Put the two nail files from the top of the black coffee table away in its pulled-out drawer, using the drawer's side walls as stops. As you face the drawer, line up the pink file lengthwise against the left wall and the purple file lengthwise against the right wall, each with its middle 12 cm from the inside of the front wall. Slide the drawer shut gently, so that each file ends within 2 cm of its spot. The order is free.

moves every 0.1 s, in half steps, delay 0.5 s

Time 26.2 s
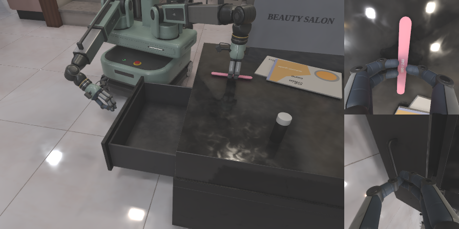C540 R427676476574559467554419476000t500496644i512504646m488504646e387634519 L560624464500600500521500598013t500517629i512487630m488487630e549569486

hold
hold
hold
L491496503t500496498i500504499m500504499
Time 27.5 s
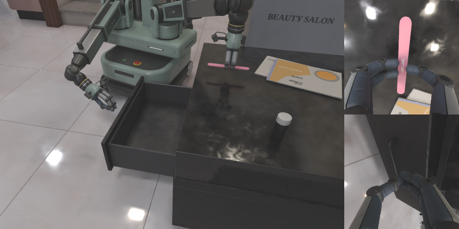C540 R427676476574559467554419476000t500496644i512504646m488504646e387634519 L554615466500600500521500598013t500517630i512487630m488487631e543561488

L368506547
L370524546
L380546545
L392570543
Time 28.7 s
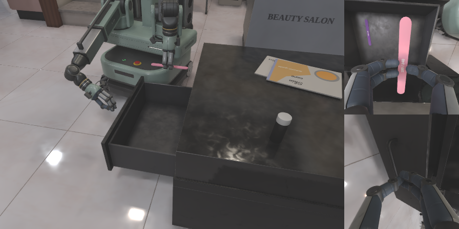C540 R427676476574559467554419476000t500496644i512504646m488504646e387634519 L495628487501600501521499598012t500517630i512487631m488487631e494575510

L488638513
L489636512
L489636512
L489634512
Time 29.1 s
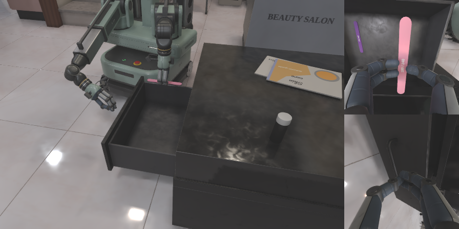C540 R427676476574559467554419476000t500496644i512504646m488504646e387634519 L490652490500600501521499598012t500517630i512488631m488487631e490593514

L489626510
L490612508
L491590505
L495568504
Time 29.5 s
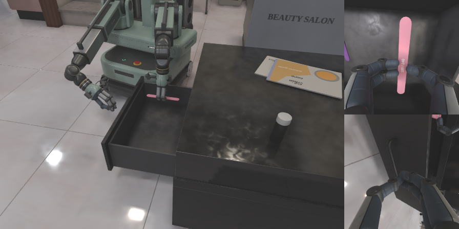C540 R427676476574559467554419476000t500496644i512504646m488504646e387634519 L488675492500600501521499598012t500517630i512488631m488487631e488611516

L497548503
L501532502
L500518500
hold
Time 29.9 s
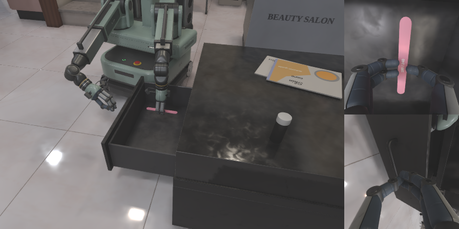C540 R427676476574559467554419476000t500496644i512504646m488504646e387634519 L486697493500600501521499598012t500517630i512488631m488487631e487628517

hold
hold
L500504500t500494497i500505498m500505498
L500502500t500500501i500501500m500501500
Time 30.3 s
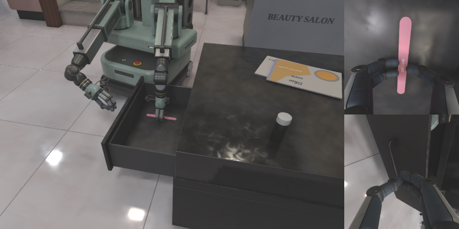C540 R427676476574559467554419476000t500496644i512504646m488504646e387634519 L485707494500600501521499598012t500517630i512488631m488487631e486636517

Lt500502500i500498500m500498500
Lt500504500i500495500m500495500
Lt500510500i500488500m500488500
L500496500t500508500i500490500m500490500
L500488500t500507500i500491500m500492500
L500478500t500502500i500497500m500497500
L499464498502500499500t500498500i500500499m500500499
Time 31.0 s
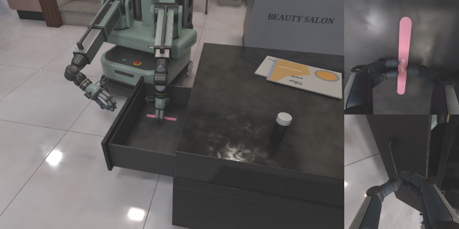C540 R427677476574559467554419476000t500496644i512504646m488504646e387634519 L485708494500600500521500598014t500518630i512487631m488487631e486637517

L499452496508500497500i500501500m500501500
L496454489518500496500i500501500
L496460482530500494500
L494468477537500491500i500501500
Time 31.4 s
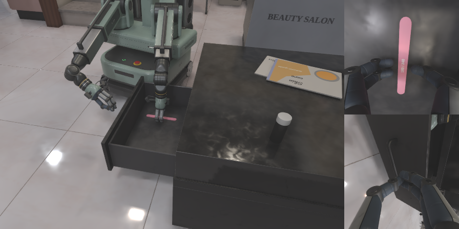C540 R427676476574559467554419476000t500496644i512504646m488504646e387634519 L485707494500600501521500598034t500527630i512476631m488476631e486637517

L493470475541500490500
L491474476543500489500
L492476477542500492500
L495480480535500492500
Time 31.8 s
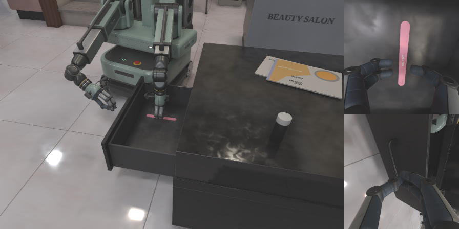C540 R427676476574559467554419476000t500496644i512504646m488504646e387634519 L485700493501600506520493598031t500525630i512476631m488477631e486632514

L497484486526500495500
L497490492516500497500
L499494496
hold
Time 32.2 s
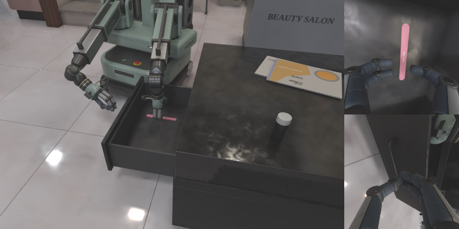C540 R427676476574559467554419476000t500496644i512504646m488504646e387634519 L484696490507595529520470593030t500524630i512477630m488477631e482630498

hold
hold
hold
hold
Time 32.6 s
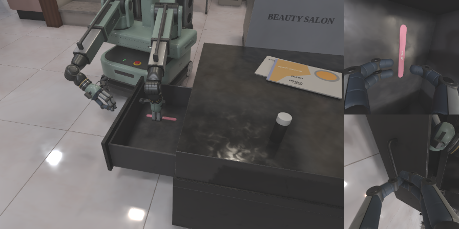C540 R427676476574559467554419476000t500496644i512504646m488504646e387634519 L483693488509590543519456588030t500524630i512477630m488477631e480632486

L500500500
L500502500
hold
hold
L500498500
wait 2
Lt500496502i500501502m500501502
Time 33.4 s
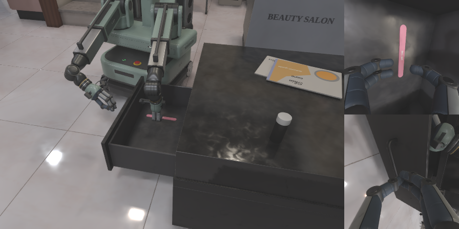C540 R427676476574559467554419476000t500496644i512504646m488504646e387634519 L483693488509590543518456588030t500524630i512477630m488477631e480632485

Lt500482508i500505511m500505511
Lt500464510i500509520m500510520
Lt500451503i500512520m500512520
Lt500451491i500510513m500510513
Lt500468488i500509505m500509504
Lt500479487m500511500
Lt500484489m500513499
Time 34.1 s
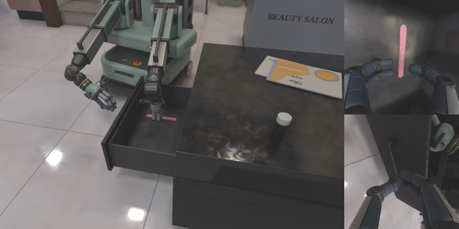C540 R427676476574559467554419476000t500496644i512504646m488504646e387634519 L484694488509590543518456588025t500519633i512478634m488477635e480632485

Lt500486490i500513498m500512499
L501504502i500511499m500511499
L502512506t500486489m500510499
L505522513m500511499
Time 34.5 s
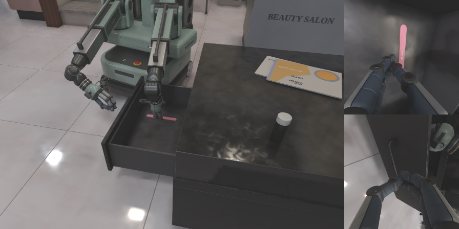C540 R427676476574559467554419476000t500496644i512504646m488504646e387634519 L484694488509590543518456588000t500479643i512477657m488477657e480632485

L507530521t500485488m500512499
L511528532t500484486
L512518545t500483486
L514506559t500483486
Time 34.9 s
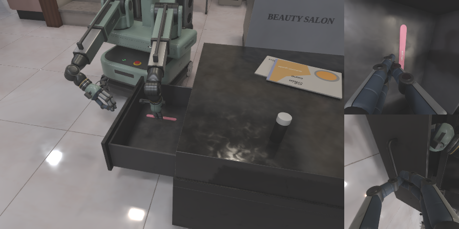C540 R427676476574559467554419476000t500496644i512504646m488504646e387634519 L484694488509590543518456588000t500479644i512477658m488476658e480632485

L517502571t500480483
L518500581
L520500586t500483485i500509499m500509499
L518500587t500481483
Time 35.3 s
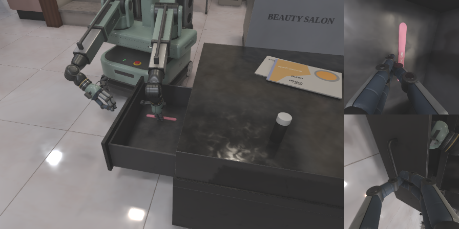C540 R427676476574559467554419476000t500496644i512504646m488504646e387634519 L485698491509590544518455588000t500481644i512478658m488478658e481636488

L518500587t500481483
L516500575t500480481m500508499
L513500561
L510500545t500481482i500508499
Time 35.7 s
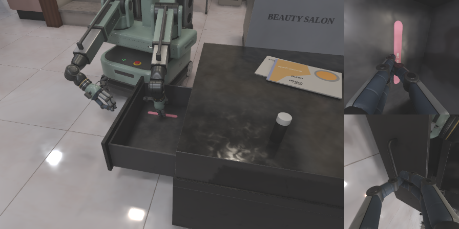C540 R427676476574559467554419476000t500496644i512504646m488504646e387634519 L487699501509590543518456588000t500481644i512478658m488478658e483636499

L508500533t500484484m500508499
L505500521t500484485
Lt500484484m500507499
L503500508t500483483i500508499
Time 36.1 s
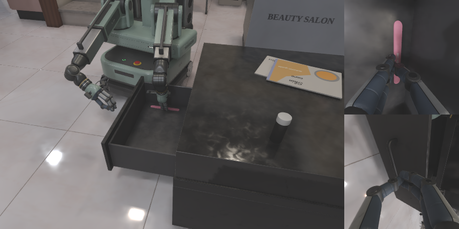C540 R427676476574559467554419476000t500496644i512504646m488504646e387634519 L490699515509590543519456588000t500481643i512478658m488478658e486635512

Lt500482482
Lt500480480
Lt500477478
Lt500471480
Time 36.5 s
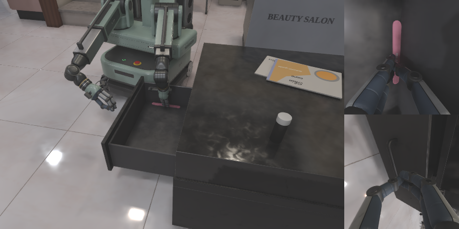C540 R427676476574559467554419476000t500496644i512504646m488504646e387634519 L491699521509590543519456588000t500482642i512478658m488478658e487634518

L500494500t500472480
L498488488t500477484i500508499
L491478463498500501500t500486482
R500498500 L486472437494500500500t500489484
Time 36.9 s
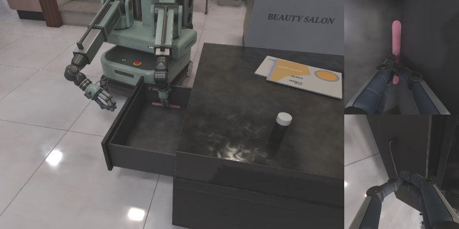C540 R427676476574559467554419476000t500496644i512504646m488504646e387634519 L491699521509590543518456588000t500482641i512478658m488478658e487635518

L479476412484500503500t500488484
L476484392476500504500t500481480
L472490378469500507500t500482483
L471492370465500508500
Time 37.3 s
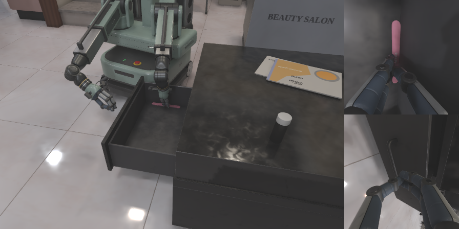C540 R427676476574559467554419476000t500496644i512504646m488504646e387634519 L491698521509590543518456588000t500479643i512476658m488476658e487634518

L469494367463502509500
L469496367463502509500t500481483
L468500367458500508500
L469502371457500509500t500481482
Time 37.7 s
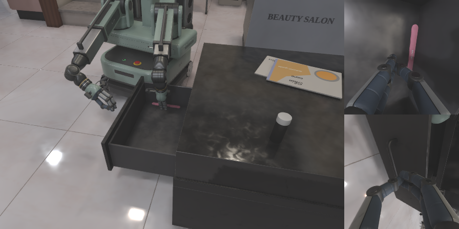C540 R427676476574559467554419476000t500496644i512504646m488504646e387634519 L488695506508593535519464591000t500483642i512480657m488480657e485630510

L470508381453500510500t500482483
L474512392451500511500t500481483
L478516408451500511500t500482484
L480522420453500510500t500479481
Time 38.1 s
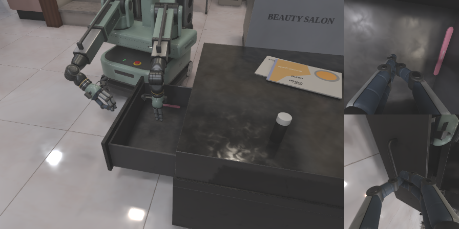C540 R427676476574559467554419476000t500496644i512504646m488504646e387634519 L483694483503599515521485597000t500483642i512480657m488480657e483628499

L483528434457500509500t500482483
L486532441463500509500t500483484
L488534453475500507500
L491532457t500482484
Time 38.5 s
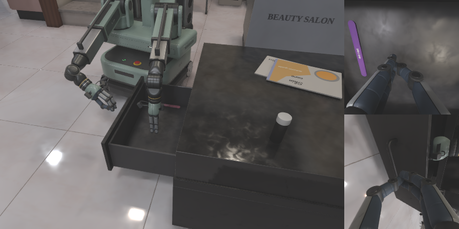C540 R427676476574559467554419476000t500496644i512504646m488504646e387634519 L478696462498599488521512597000t500483642i512480657m488480657e482628493

L490524455t500479481
L488512447t500482484
L485504435t500481483
L481504424t500483485
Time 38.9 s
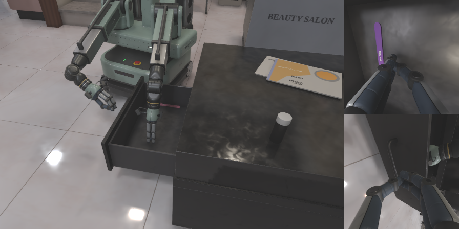C540 R427676476574559467554419476000t500496644i512504646m488504646e387634519 L475701450493594466520535592000t500483641i512480657m488480657e482635495

L481504416
L481504418t500482484
L484504431t500483485
L488504447
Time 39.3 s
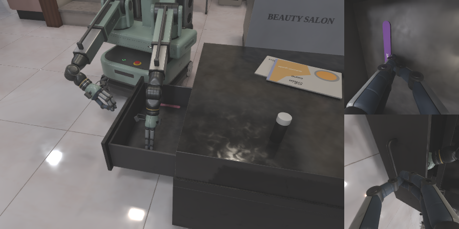C540 R427676476574559467554419476000t500496644i512504646m488504646e387634519 L474704442492592462519539590000t500483642i512481657m488481657e481639490

L490504461t500482484
L492504471t500483485
L495504480
Lt500482484
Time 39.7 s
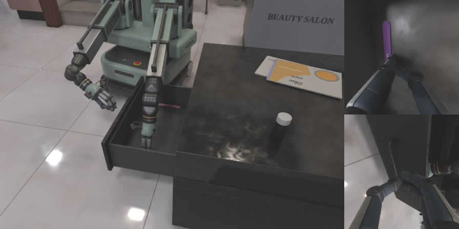C540 R427676476574559467554419476000t500496644i512504646m488504646e387634519 L471704429492592462519539590000t500483642i512481657m488481657e479640477

Lt500483485
Lt500482484
hold
hold
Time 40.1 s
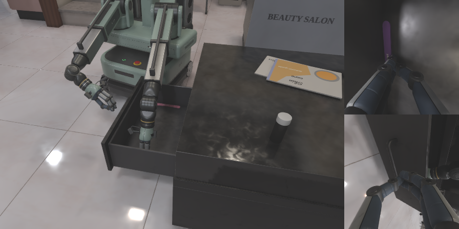C540 R427676476574559467554419476000t500496644i512504646m488504646e387634519 L470704422492592462519539590000t500484642i512481657m488482657e477640470

L500498506
L503490516
L507472531502500499500
L514448546506500498500
L521420554511500496500
L528398556520500495500
L532384554523500494500
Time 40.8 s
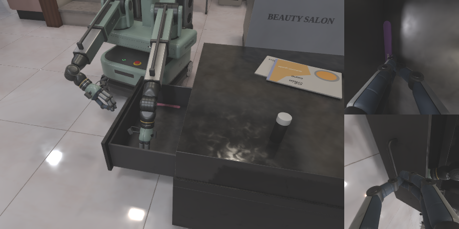C540 R427676476574559467554419476000t500496644i512504646m488504646e387634519 L469704422492592462519539590000t500484642i512482657m488482657e477640469

L534378554526500495500
L534376554526500495500
L533380552526500495500
L529390547523500494500t500482484
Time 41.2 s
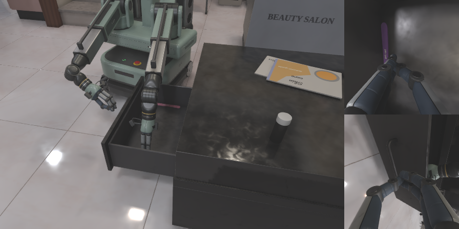C540 R427676476574559467554419476000t500496644i512504646m488504646e387634519 L472695430493594465520535591000t500484642i512481657m488481657e478634474

L527406539521500495500t500483485
L519430529516500497500t500482485
L513454519512500498500t500482484
L506474511t500483485
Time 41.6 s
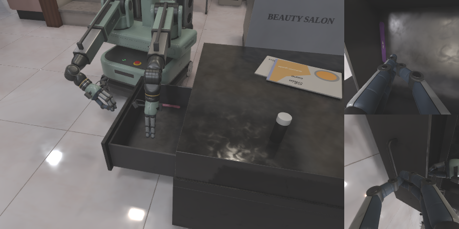C540 R427676476574559467554419476000t500496644i512504646m488504646e387634519 L477675439495598479521522595000t500484642i512481657m488481657e482615477

Lt500482485
Lt500482484
Lt500483485
Lt500482485
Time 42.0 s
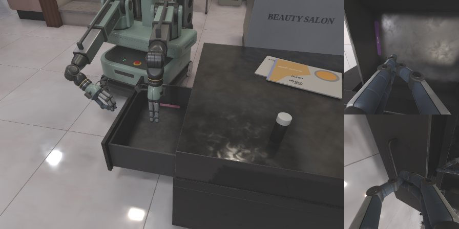C540 R427676476574559467554419476000t500496644i512504646m488504646e387634519 L482660446498599490521510597000t500484642i512481657m488481657e484601477

L500500500t500482484
R502498499 L502494499t500482485
R508500499 L504484499
R516500497 L506464500502500499500t500482484
R528502494 L511442500504500499500t500483485
R537504491499500498500 L515414499504500499500
R543506491 L519390500506500498500t500482484
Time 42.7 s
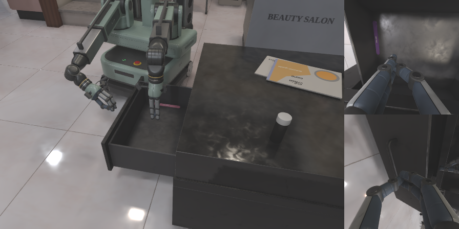C540 R427676476574559467554419476000t500496644i512504646m488504646e387634519 L482658447498600492521508597000t500484642i512481657m488481657e484598476

R543504491 L521374499508500497500t500483485
R537502491 L521368499508500497500
R533500492500498500500 L521374499508500497500t500482484
R533498492 L519386500506500500500t500483485
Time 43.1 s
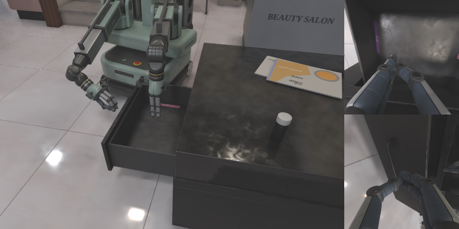C540 R429677475574559467554419476000t500496644i512504646m488504646e389634519 L483654447498600493521507597000t500483642i512481657m488481657e485594476

R541498490 L517408500506500500500
R555498489 L511434500t500482484
R575500484 L506460500t500483485
R587500482m500499500
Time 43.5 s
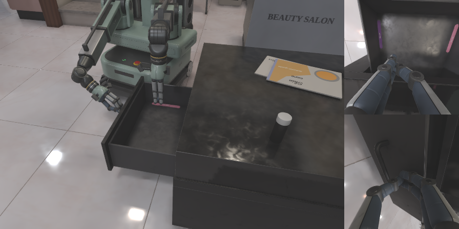C540 R436678474574558467553419476000t500496644i512504646m488504646e395635518 L486634446500600496521504598000t500483642i512481657m488481657e487578473

R597500480t500502499 Lt500482484
R603500478i500504502 Lt500483485
R605500480t500502499
R605500480 Lt500482484
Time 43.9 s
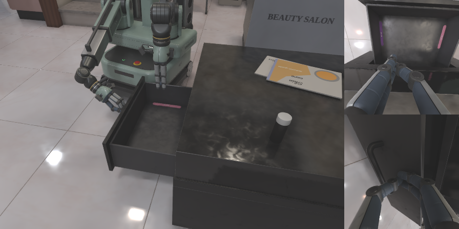C540 R441677472574558468554419477000t500495645i512500644m488504646e399635516 L489618447500600500521500598000t500483642i512481657m488481657e490564471

R605500480t500501499i500505502 Lt500483485
R605500480
R605500480 L500498500t500482484
R605500480 Lt500483485
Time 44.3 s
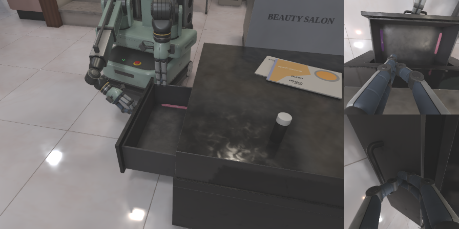C540 R455677470575558468554419477000t500494645i512500644m488504646e410635513 L490616446500600500521500598000t500483642i512481657m488481657e490562470

R605500480t500501499i500506502
R605500480 Lt500482484
R605500480 Lt500483485
R605500480
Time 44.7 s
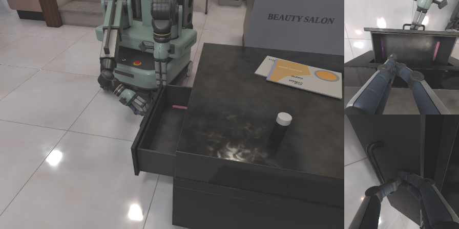C540 R471677466575558468554419477000t500494645i512500644m488503646e423635510 L490616446500600500521500598000t500483642i512481657m488481657e490562470

R601498479 Lt500482484
R595498481t500501500 Lt500483485
R583498483i500507503
R569498486 Lt500482484
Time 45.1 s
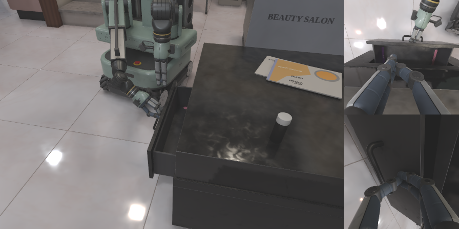C540 R486677463575558468553419477000t500493644i512500644m488503646e437635507 L490616446500600500521500598000t500483642i512481657m488481657e490562470

R555498489t500501499i500507502 Lt500483485
R542498493
R530498496t500500499 Lt500482484
Lt500483485
